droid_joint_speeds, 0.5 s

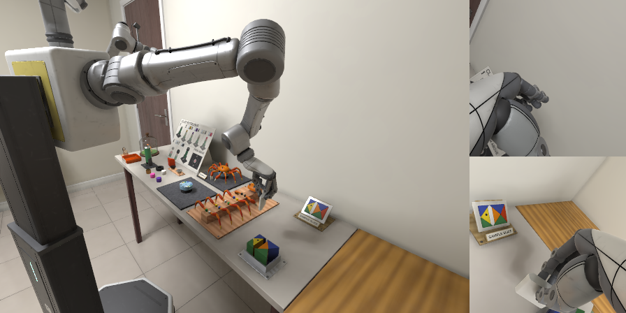R joints 58 99 -97 122 -135 74 -41, 352 -562 161, 1 -1 -100, 11 -99 1, 8, tips 17 40 134, 25 64 136, 7 64 135, -12 46 60. L joints 69 53 -18 126 -123 90 -40, 573 70 633, 45 -84 -29, -79 -53 31, 104, tips 9 10 133, 25 -112 135, 6 -113 135, -11 -113 131. Torso joints 860. Base. Camera -318 -827 570, 81 47 -35, 51 -86 2

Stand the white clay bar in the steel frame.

[-0.29, 0.10, -0.10, -0.06, 0.06, -0.10, 0.49, 1.00, -0.002, 0.000, 0.001, 0.000, 0.000, 0.000, 0.000, 0.000, 0.000, 0.000, 0.000, 0.000, 0.00, 0.00, 0.00, 0.00, 0.00, 0.00, 0.00, 0.00, 0.000, 0.000, 0.000, 0.000, 0.000, 0.000, 0.000, 0.000, 0.000, 0.000, 0.000, 0.000, 0.000, 0.000, 0.000, 0.000]
